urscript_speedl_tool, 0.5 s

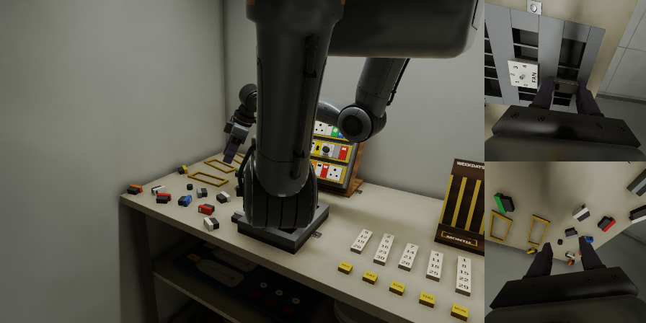R -48 353 996, -38 92 10, 1 12 -99, 52. L 71 446 755, 0 100 0, -59 0 -81, 44. Base. Camera 500, 0 35 94, 100 1 0

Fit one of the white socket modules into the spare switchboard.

speedl(in_tool([0.000, 0.000, 0.000, 0.00, 0.00, 0.00]), a=5) # right
rq_move(115) # right
speedl(in_tool([0.000, 0.000, 0.000, 0.00, 0.00, 0.00]), a=5) # left
rq_move(107) # left
set_base([0.000, 0.000, 0.000])
